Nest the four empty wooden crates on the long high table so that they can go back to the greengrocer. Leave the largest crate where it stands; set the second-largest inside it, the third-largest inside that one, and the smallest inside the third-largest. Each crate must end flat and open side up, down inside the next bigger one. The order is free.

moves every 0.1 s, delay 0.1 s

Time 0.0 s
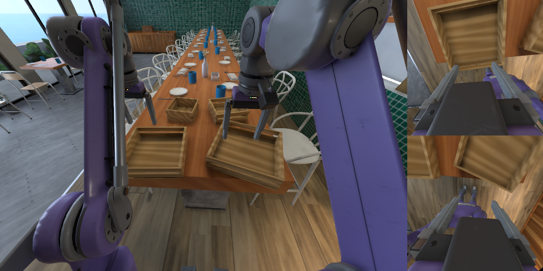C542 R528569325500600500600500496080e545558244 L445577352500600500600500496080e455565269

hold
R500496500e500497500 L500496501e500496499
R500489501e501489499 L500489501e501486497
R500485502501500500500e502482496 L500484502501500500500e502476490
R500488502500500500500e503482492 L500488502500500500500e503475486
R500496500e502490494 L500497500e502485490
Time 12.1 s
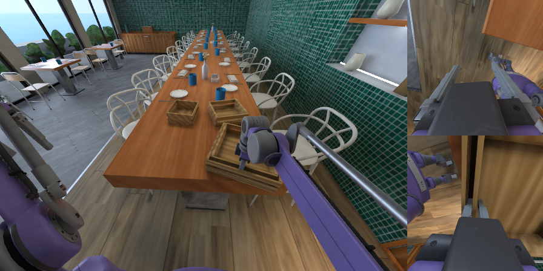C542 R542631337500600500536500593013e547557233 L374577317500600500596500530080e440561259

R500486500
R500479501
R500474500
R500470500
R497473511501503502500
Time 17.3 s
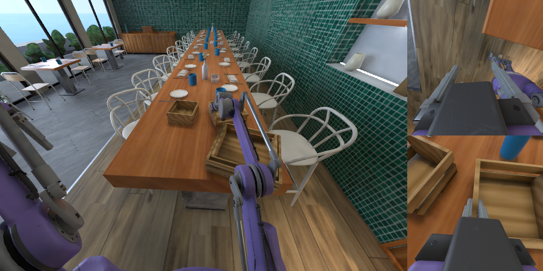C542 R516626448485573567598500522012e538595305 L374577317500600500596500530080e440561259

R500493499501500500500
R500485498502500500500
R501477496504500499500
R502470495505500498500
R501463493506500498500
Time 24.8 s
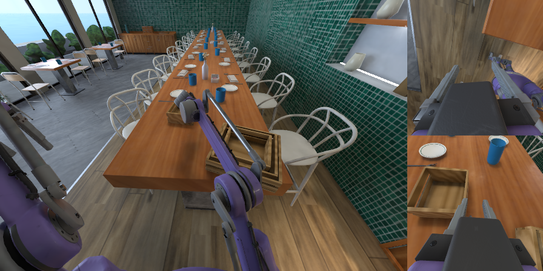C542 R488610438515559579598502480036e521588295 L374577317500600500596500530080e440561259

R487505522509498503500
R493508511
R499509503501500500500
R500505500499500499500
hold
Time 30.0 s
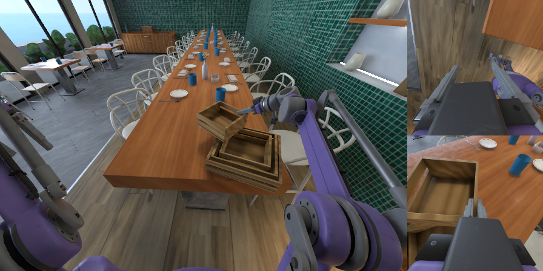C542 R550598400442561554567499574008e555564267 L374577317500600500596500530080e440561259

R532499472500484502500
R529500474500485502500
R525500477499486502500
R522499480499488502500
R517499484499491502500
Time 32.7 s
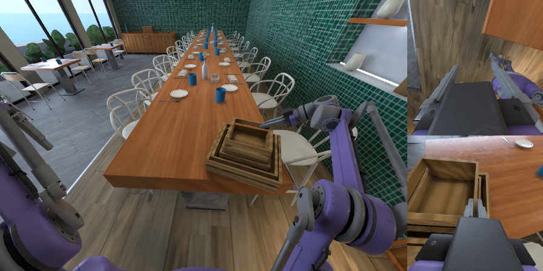C542 R570606383425560528537502593008e566570275 L374577317500600500596500530080e440561259

R500514499
R499513497
R499512496
R499512497
R499511498
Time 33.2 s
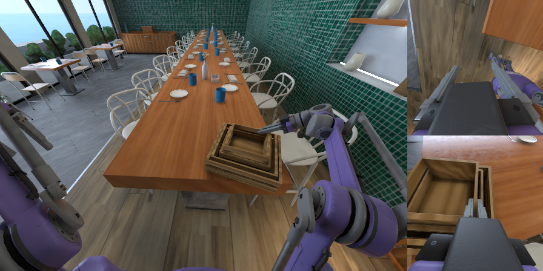C542 R570614382425560528537502593008e566569274 L374577317500600500596500530080e440561259

R500509499
R500509499
R500509499
R500506499
R500504499
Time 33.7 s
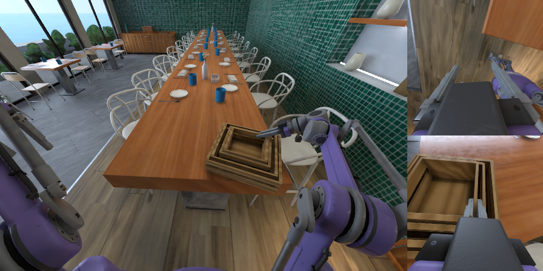C542 R570620382425560528537502593008e566569274 L374577317500600500596500530080e440561259

hold
R500500500
hold
hold
R501499500
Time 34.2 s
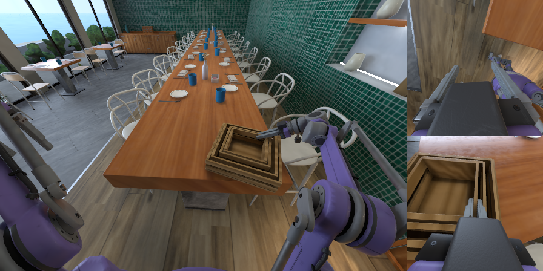C542 R570620382425560528537502593008e566569275 L374577317500600500596500530080e440561259

hold
hold
hold
R499500500500500500510
R499500500500500500505
hold
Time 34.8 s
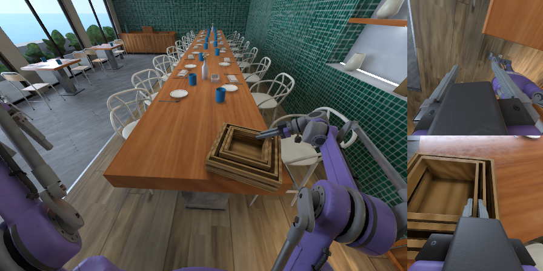C542 R570620382425560528537501593018e566569274 L374577317500600500596500530080e440561259

R500497501
R500493500
R500486500
R500479499
R499470497
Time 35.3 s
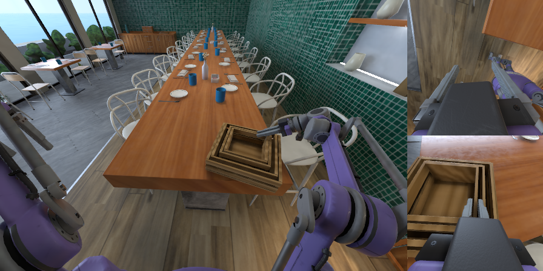C542 R570614382425560528537502593013e566569274 L374577317500600500596500530080e440561259

R498462494500500500540
R496462484500500500540
R494466472500500501540
R493471468500500501540
R494478472500500500540
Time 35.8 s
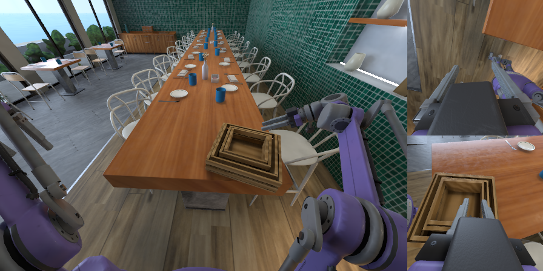C542 R568595371425560528537502593045e561564265 L374577317500600500596500530080e440561259

R496486480500500500536
R498491488
R499495495
hold
hold
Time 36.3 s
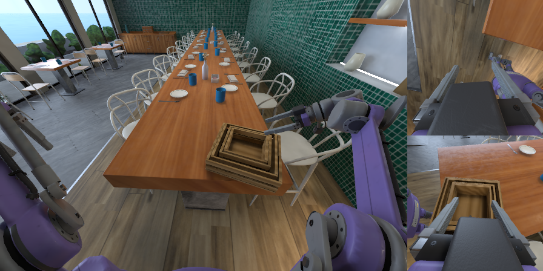C542 R566591365425560528537502593080e559562259 L374577317500600500596500530080e440561259

R500500500
hold
hold
R501501500
hold
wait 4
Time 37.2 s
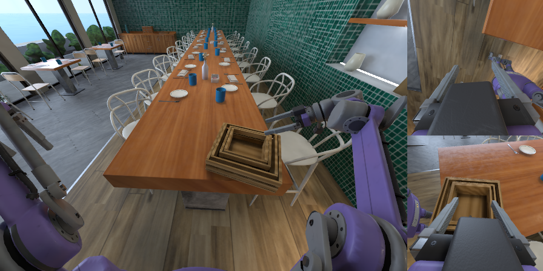C542 R567591365425560528537502593080e559562260 L374577317500600500596500530080e440561259

hold
hold
hold
hold
hold
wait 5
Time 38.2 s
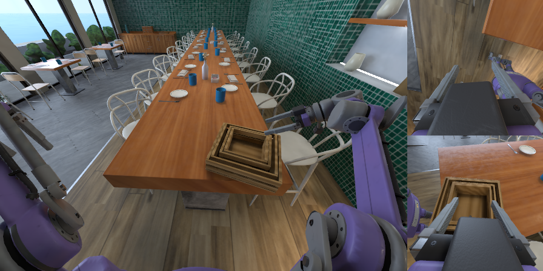C542 R567591365425560528537502593080e559562260 L374577317500600500596500530080e440561259

done
